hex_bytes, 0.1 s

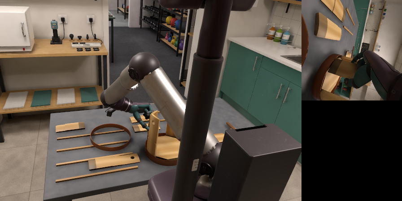R 48 623 936, 68 58 -46, 56 -1 83, 35, tips 15 12 124, 15 79 125, 6 45 63, -10 43 56, -22 41 51. Base. Camera 729, 3 47 88, 100 -7 0

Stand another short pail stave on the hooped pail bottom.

818802813800800800CAC800800800800800800800800800800800800800800800800800800
